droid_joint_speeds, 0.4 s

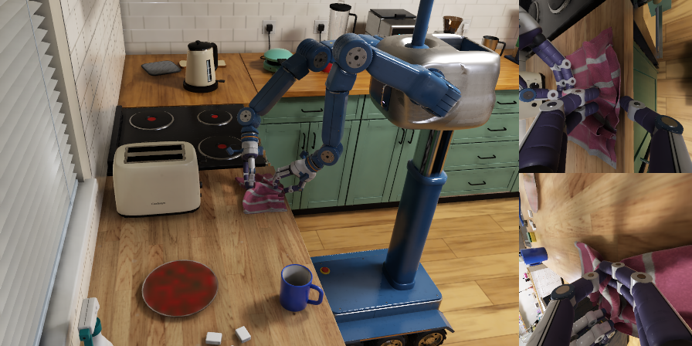R joints 101 -19 54 67 -46 62, 649 112 35, 7 68 -73, -1 -73 -68, 0, tips 0 -6 146, 12 -1 146, -12 7 148. L joints 121 -6 121 151 -44 -156, 545 125 27, 56 -34 -75, -79 5 -62, 29, tips 0 29 145, 12 -17 145, -12 -17 145. Torso joints 840. Camera 908 1398 931, -18 -82 -54, -98 19 5

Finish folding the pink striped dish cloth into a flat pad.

[-0.01, 0.00, -0.02, -0.01, 0.00, 0.01, 1.00, 0.000, 0.000, 0.000, 0.000, 0.000, 0.000, 0.000, 0.000, 0.000, 0.02, -0.02, -0.05, -0.05, 0.15, 0.09, 0.83, 0.000, -0.003, 0.001, 0.000, 0.007, 0.001, 0.000, 0.006, 0.001, 0.000]
